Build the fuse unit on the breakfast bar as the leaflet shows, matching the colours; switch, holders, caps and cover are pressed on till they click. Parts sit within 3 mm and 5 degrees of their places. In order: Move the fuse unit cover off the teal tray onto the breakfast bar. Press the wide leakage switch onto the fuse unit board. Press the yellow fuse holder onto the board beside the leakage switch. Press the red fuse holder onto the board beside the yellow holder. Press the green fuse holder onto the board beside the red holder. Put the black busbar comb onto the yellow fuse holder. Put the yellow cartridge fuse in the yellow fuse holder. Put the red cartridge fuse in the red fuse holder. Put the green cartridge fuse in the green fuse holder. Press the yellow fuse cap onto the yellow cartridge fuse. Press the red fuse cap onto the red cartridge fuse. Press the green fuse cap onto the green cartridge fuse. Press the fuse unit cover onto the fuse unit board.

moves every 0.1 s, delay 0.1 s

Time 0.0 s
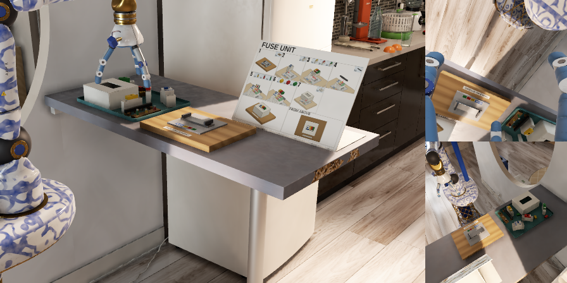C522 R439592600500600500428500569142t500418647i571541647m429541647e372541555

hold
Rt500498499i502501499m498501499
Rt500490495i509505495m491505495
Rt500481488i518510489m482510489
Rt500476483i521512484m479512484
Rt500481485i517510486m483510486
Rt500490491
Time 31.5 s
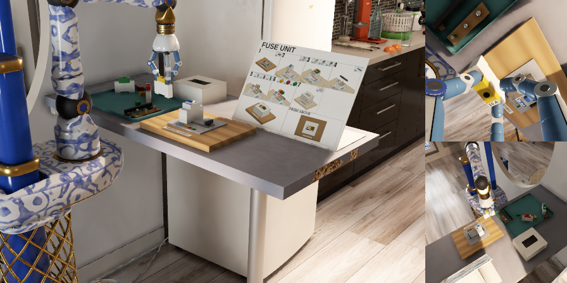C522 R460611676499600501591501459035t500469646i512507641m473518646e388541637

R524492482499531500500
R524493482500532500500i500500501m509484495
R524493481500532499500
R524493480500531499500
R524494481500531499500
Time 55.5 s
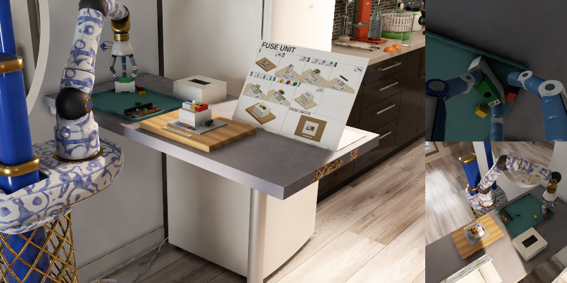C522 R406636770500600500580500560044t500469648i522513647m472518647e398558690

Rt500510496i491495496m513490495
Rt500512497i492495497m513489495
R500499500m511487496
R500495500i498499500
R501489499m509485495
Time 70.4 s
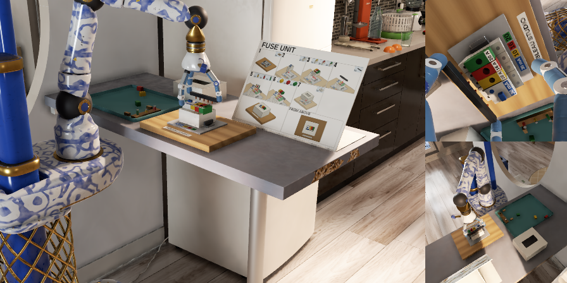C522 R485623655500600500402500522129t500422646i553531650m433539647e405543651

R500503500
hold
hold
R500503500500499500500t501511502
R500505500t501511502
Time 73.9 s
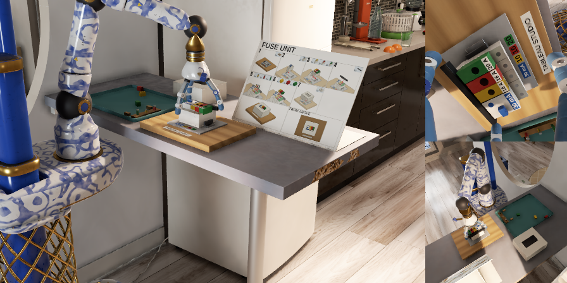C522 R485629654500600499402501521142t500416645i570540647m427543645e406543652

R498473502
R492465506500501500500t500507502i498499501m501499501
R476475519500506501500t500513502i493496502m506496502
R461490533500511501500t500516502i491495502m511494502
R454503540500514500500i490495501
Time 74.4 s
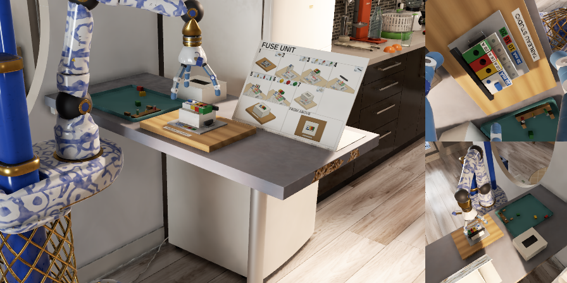C522 R478616660500600499404501527142t500424646i569540646m429541646e396541643

R452510540500516500500t500507500i489494500m510494500
R452515540501517501500t500504500i490494500m510494500
R453517540501518501500t500504500i491494500m510494500
R453519539501518501500t500504500i490494500m510494500
R454520538501517501500t500505500i490494500m510494500
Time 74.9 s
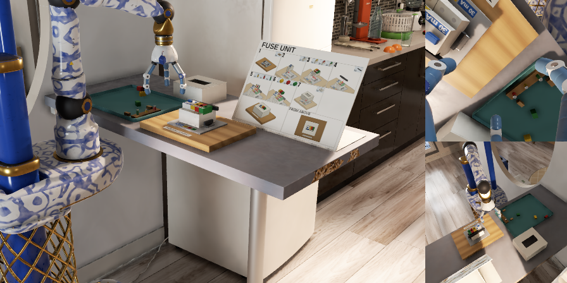C522 R456622679501600499415501552113t500434647i555532647m444532647e390541633

R461523532501514501500t500507500i490495500m510494500
R470525524501510501500t500508500i490494500m510494500
R484522514501505501500t500508500i490494500m510494500
R494517505t500508500i490494500m510494500
R499510500t500508500i489494500m511494500
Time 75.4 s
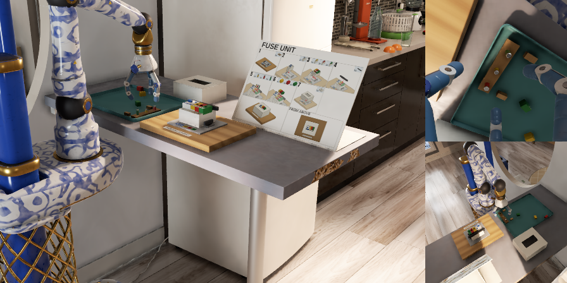C522 R438633694501600500428501569084t500445647i541523647m459524647e389541635

Rt500508500i489494500m511494500
R500500500t500511500i489494500m511494500
Rt500512500i489494500m511494500
Rt500512500i489494500m511494500
Rt500513500i489493500m511494500
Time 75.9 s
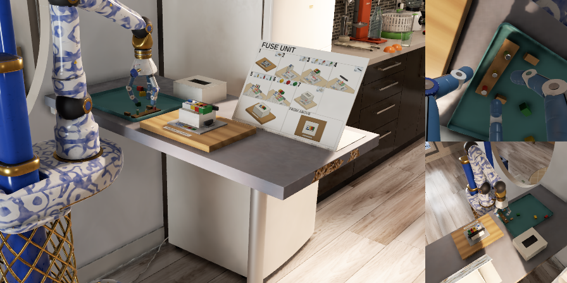C522 R438636694500600500428500569047t500461647i524514647m476514647e389541636

Rt500513500i495497500m505497500
Rt500513499i495497499m505497499
Rt500513499m504498499
Rt500502499i494497498m506497498
Rt500503498i490495496m510494496
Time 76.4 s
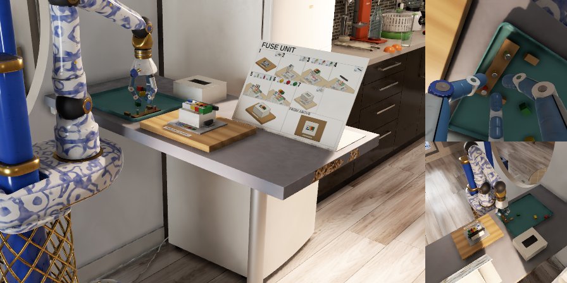C522 R438636694500600500428500569022t500479646i515509647m484509647e389541636

Rt500503500i499500500m501500500
Rt500502500i500499500m500499500
Rt500504499i498498499m502499499
Rt500501501i503501502m497501502
Rt500500501i500501500m500500501
Rt500498502i504503502m496502502
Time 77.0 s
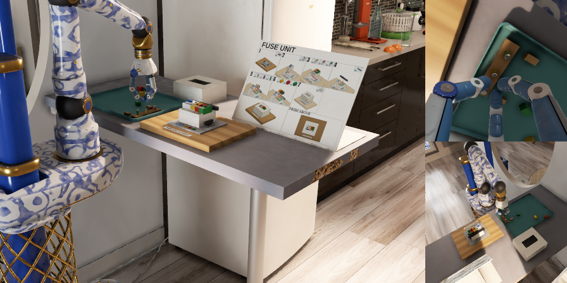C522 R438636694500600500428500569011t500484646i511506646m489506645e389541636

Rt500501501
Rt500501500
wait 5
R501504500
R501509499
R501514499
R501518499t500501500i499499500m501499500
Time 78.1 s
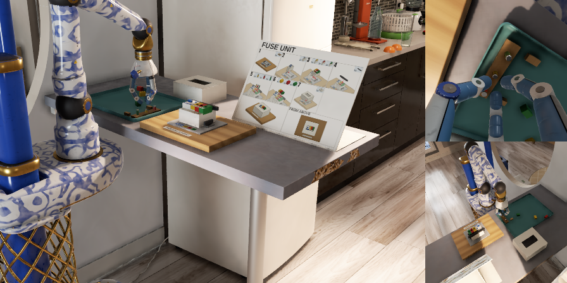C522 R438638694500600500428500569016t500484647i513508647m486508647e390541637

R500517499t500505500i496497500m505498500
R500511499
R500505500t500505500i495497500m505497500
Rt500505500i495497500m505497500
Rt500501500i498499499m502499499
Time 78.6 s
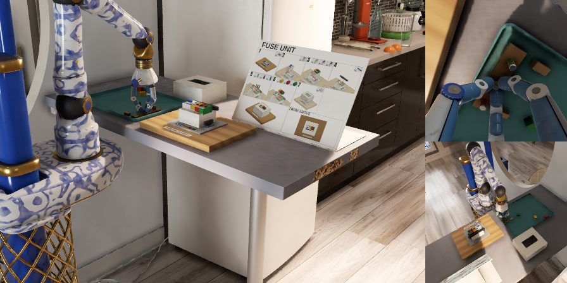C522 R438645694500600500428500569006t500489647i510505647m490506647e391541640

Rt500503498i495498497m505497497
Rm505497496
Ri496498497
hold
hold
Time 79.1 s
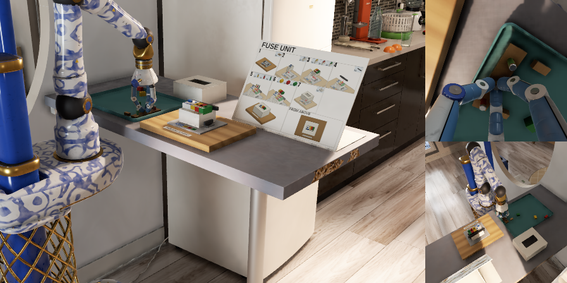C522 R438645694500600500428500569005t500490646i509505647m491505647e391541640

R500495500
R501489499
R505480496
R511474491
R524471482
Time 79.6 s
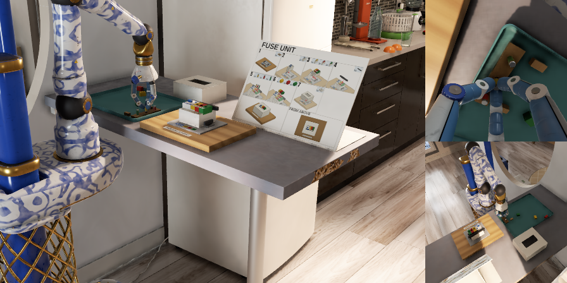C522 R440638692500600500428500569005t500490646i509505646m491505646e390541636

R536471473
R544473467
R546475464499499500500
R547476463
R547477463499499500500
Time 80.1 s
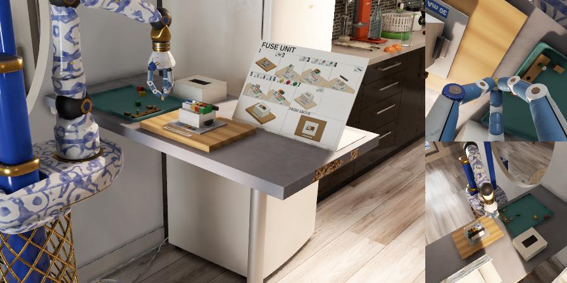C522 R457625679500600501427499569005t500490646i509505646m491505646e391541636

R548479462
R548482463
R541492468
R532503475
R518510485
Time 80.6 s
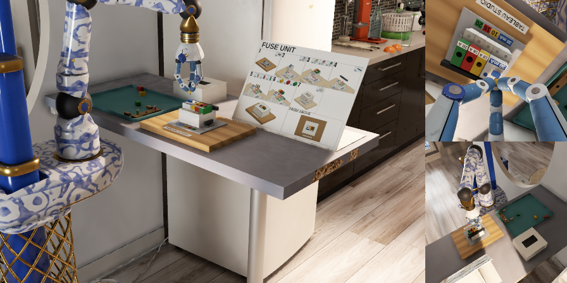C522 R481616660499600500426499568005t500490646i509505646m491505646e401542647

R507513495
R500509499500499499500
hold
R500500500
hold
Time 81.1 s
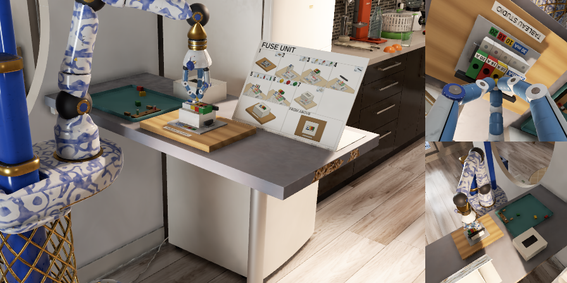C522 R486620656500600500426500567005t500490646i509505646m491505646e405543650

hold
R500501500
R500503500499500499500
R500504500499500498500
R500503500i497497498m504498498
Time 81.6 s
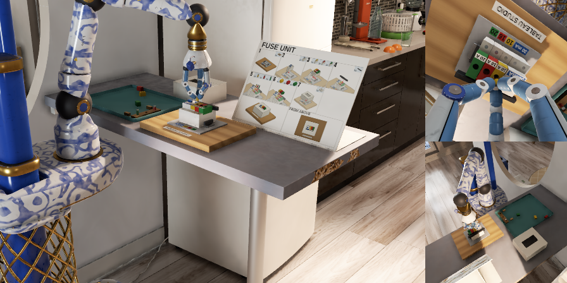C522 R486621656501600499426501567005t500490646i509505646m491505646e405543650

R500502500
hold
R500500500
hold
hold
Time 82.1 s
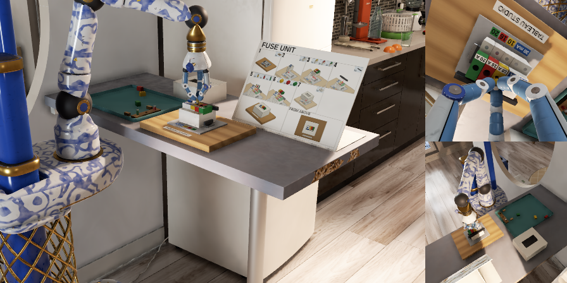C522 R486622656502600499426502567005t500490646i510504646m491506646e405543650

hold
R500501499i496499498m503497498
R500502499
R500504500
R500507500
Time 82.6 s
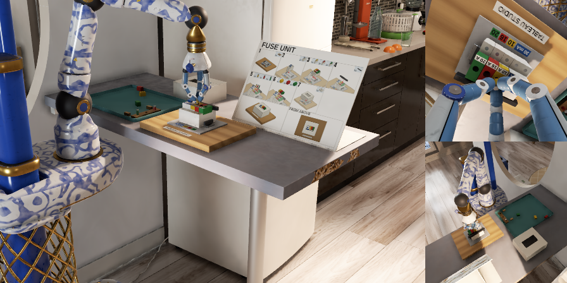C522 R486622656502600499426502567005t500490646i510505646m491506646e405543650

R499509500
hold
hold
R500500500
hold
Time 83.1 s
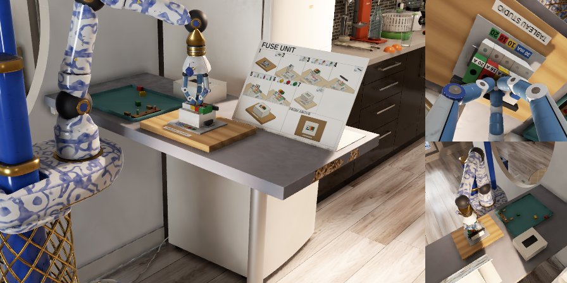C522 R486625656502600499426502567005t500490646i510505646m491506646e405543650

Ri497499499m502498499
Rt500501500i499500500m501499500
Rt500499500i501500500m499500500
Rt500498500i501501500m499501500
Rt500498500i502501500m498501500
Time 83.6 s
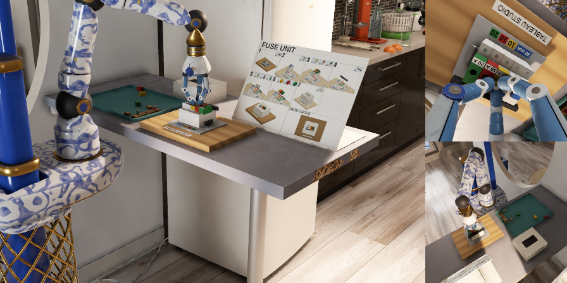C522 R486625656502600499426502567008t500488647i511505647m490506647e405543650

Rt500497500i502501500m498501500
Rt500497500i502501500m497502500
Ri502501500
Ri501501500m498501500
Rt500499500i501501500
R500499500t500498500i502502500m498501500
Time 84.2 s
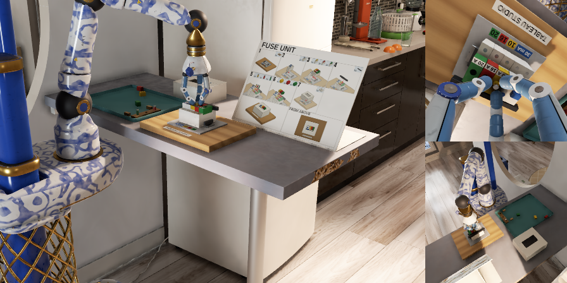C522 R486625656502600499426502567014t500485647i513507647m487508647e405543650

R500493500
R499486502
R491482510t500499500
R481483521t500501500m500499500
R469495534500501500500i499500500
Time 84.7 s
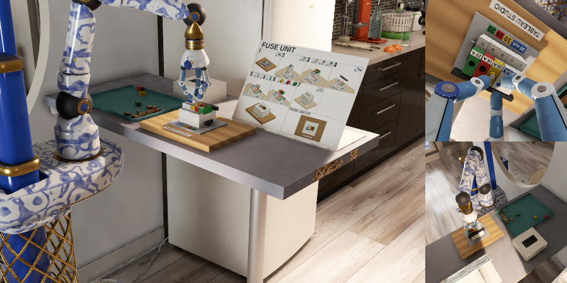C522 R483619659502600499426502567019t500483647i515509647m485509647e403542649

R461509543500501501500
R457518547
R457521547501501501500t500499500
R457522547
R458522546501501502500
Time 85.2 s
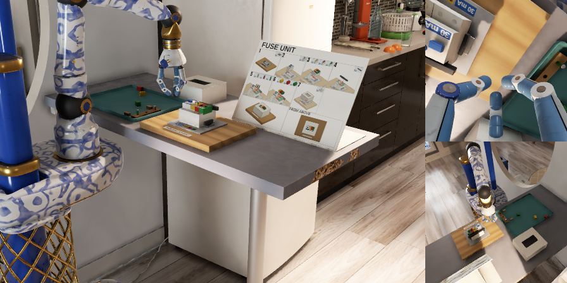C522 R462625682502600499427502569017t500484647i514509647m485508647e394541641

R462521542
R467518536
R476512526
R485507516
R494504507
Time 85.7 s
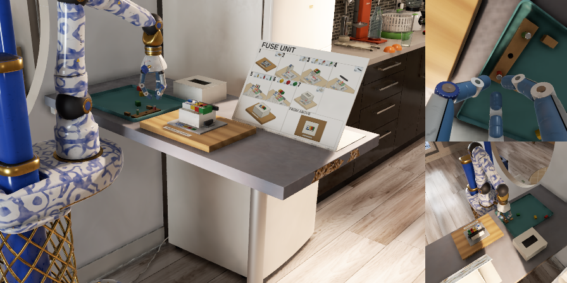C522 R445634700500600500428501569018t500483647i514509647m485508647e393541645

hold
R500500500500501500500
hold
R500500500500500500500
hold
R501505500
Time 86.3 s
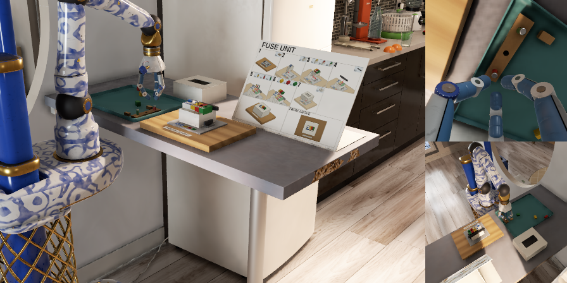C522 R444635701500600500428500570018t500483647i514509647m485508647e393541645

R502510499
R502516499
R501518499t500503500i498498500m503499500
R500515500t500505500i496497500m505498500
R500509500t500505500i496497500m505497500
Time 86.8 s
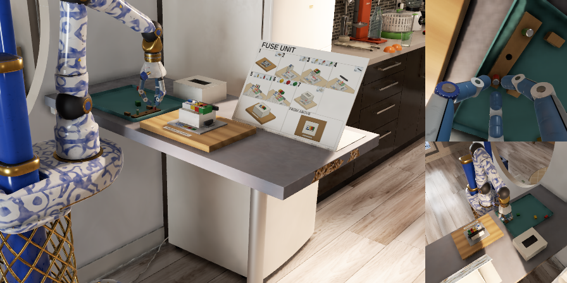C522 R445641701500600500428500569017t500483647i514508647m486508647e394541648

R500504500t500505500i495497500m505497500
Rt500505500i495497500m505497500
Rt500502499i498499498m503498498
Rt500503498i496498497m505497497
Rm505497496
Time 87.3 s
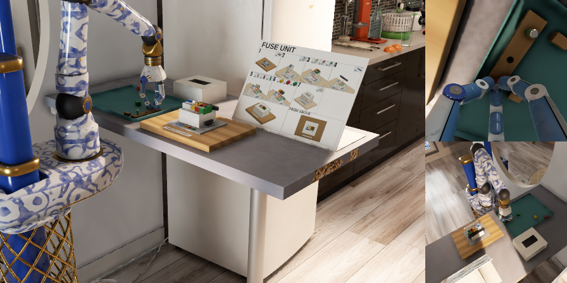C522 R445644701500600500428500570007t500489648i510506648m490506648e395541649

hold
hold
R500494500
R501488499
R506479494
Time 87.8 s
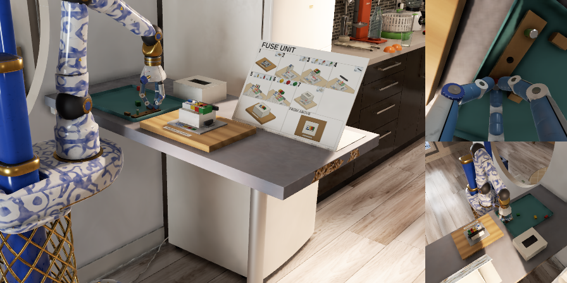C522 R445642701500600500428500570007t500488647i510506647m491506647e394541648

R513472487
R524468474
R534469463
R540472457500499501500
R542474455
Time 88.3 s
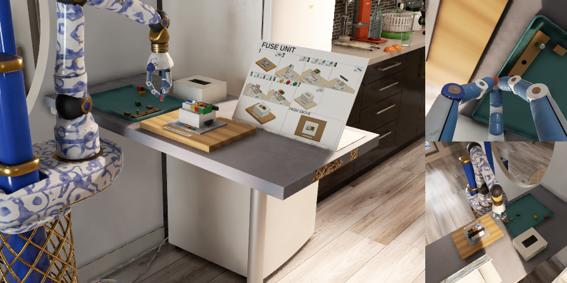C522 R455629691500600500428500569007t500488647i510506647m491506647e393541642

R543475454499499500500
R544476453
R544478453
R543482454e523505521
R537494460
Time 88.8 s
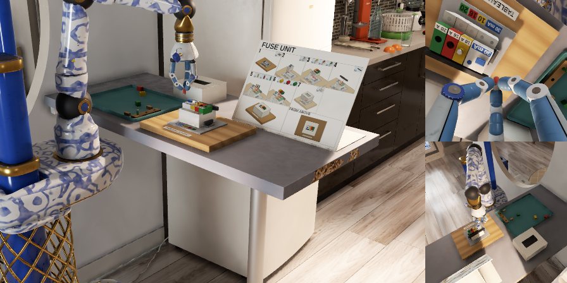C522 R479615664499600501427499568007t500488647i510506647m491506647e401542648

R529506470499499499500
R516514483
R506516494
R500511499
Rt500503498m504498498
